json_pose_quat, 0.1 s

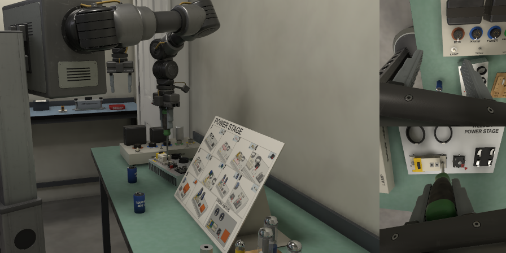R 457 -26 199, 0 0 -100, 2 -100 0, 29. L 438 271 312, 0 0 -100, 82 -57 0, 60. Base. Camera -441 -1248 490, 63 76 -19, 77 -64 -1
{"right": {"position": [0.457, -0.026, 0.199], "rotation": [0.001, 1.000, 0.012, 0.001], "gripper": 0.029}, "left": {"position": [0.438, 0.271, 0.312], "rotation": [0.000, 0.886, 0.463, 0.002], "gripper": 0.060}, "base": [0.000, 0.000, 0.000]}

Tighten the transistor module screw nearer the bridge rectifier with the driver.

{"right": {"position": [0.458, -0.026, 0.196], "rotation": [0.001, 0.966, -0.260, 0.001], "gripper": 0.000}, "left": {"position": [0.438, 0.271, 0.311], "rotation": [0.000, 0.886, 0.463, 0.001]}}
